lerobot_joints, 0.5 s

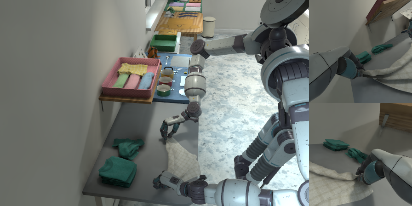R joints 83 35 -123 110 -20 -56 130, 586 18 777, 28 35 -89, 93 14 35, 0, tips 20 50 153, 32 63 155, 6 63 153. L joints -4 55 -9 102 116 -8 -61, 571 404 793, 46 -29 -84, -82 23 -53, 0, tips 17 -57 153, 32 -63 155, 3 -65 156. Torso joints 536. Base. Camera 456 1285 1892, 13 -82 -56, -99 -15 -1
{"right_j1.pos": 83.1, "right_j2.pos": 34.6, "right_j3.pos": -123.0, "right_j4.pos": 110.3, "right_j5.pos": -20.2, "right_j6.pos": -56.5, "right_j7.pos": 130.4, "right_grip.pos": 0, "right_thumb_x.pos": 19.7, "right_thumb_y.pos": 49.7, "right_thumb_z.pos": 153.5, "right_index_x.pos": 32.3, "right_index_y.pos": 62.6, "right_index_z.pos": 155.0, "right_middle_x.pos": 5.9, "right_middle_y.pos": 63.0, "right_middle_z.pos": 153.3, "left_j1.pos": -4.1, "left_j2.pos": 54.9, "left_j3.pos": -8.6, "left_j4.pos": 101.9, "left_j5.pos": 116.2, "left_j6.pos": -8.4, "left_j7.pos": -61.4, "left_grip.pos": 0, "left_thumb_x.pos": 16.7, "left_thumb_y.pos": -56.6, "left_thumb_z.pos": 152.5, "left_index_x.pos": 32.2, "left_index_y.pos": -62.7, "left_index_z.pos": 154.7, "left_middle_x.pos": 2.6, "left_middle_y.pos": -64.8, "left_middle_z.pos": 156.4, "t1.pos": 536.3, "forward.pos": 0.0, "left.pos": 0.0, "turn_left.pos": 0.0}

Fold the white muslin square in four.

{"right_j1.pos": 83.1, "right_j2.pos": 34.6, "right_j3.pos": -123.0, "right_j4.pos": 110.2, "right_j5.pos": -20.2, "right_j6.pos": -56.4, "right_j7.pos": 130.5, "right_grip.pos": 19, "right_thumb_x.pos": 21.5, "right_thumb_y.pos": 36.6, "right_thumb_z.pos": 153.0, "right_index_x.pos": 29.8, "right_index_y.pos": 79.7, "right_index_z.pos": 154.3, "right_middle_x.pos": 5.9, "right_middle_y.pos": 80.0, "right_middle_z.pos": 154.4, "left_j1.pos": -4.1, "left_j2.pos": 55.0, "left_j3.pos": -8.7, "left_j4.pos": 101.9, "left_j5.pos": 116.1, "left_j6.pos": -8.3, "left_j7.pos": -61.4, "left_grip.pos": 0, "left_thumb_x.pos": 25.6, "left_thumb_y.pos": -87.8, "left_thumb_z.pos": 138.0, "left_index_x.pos": 28.4, "left_index_y.pos": -41.9, "left_index_z.pos": 145.1, "left_middle_x.pos": 6.8, "left_middle_y.pos": -49.7, "left_middle_z.pos": 148.7, "t1.pos": 536.3, "forward.pos": -0.1, "left.pos": 0.0, "turn_left.pos": 0.0}
